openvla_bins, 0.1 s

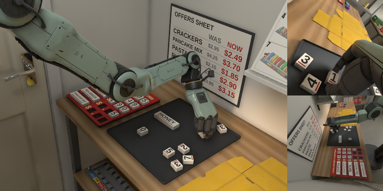R 223 132 1204, -1 85 52, 37 49 -79, 17, tips 19 30 149, 20 81 151, 8 52 90, -13 48 80. Camera 775, 2 -85 -53

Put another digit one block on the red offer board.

128 125 126 128 128 128 32 128 128 128 128 128 128 128 128 128 128 128 127
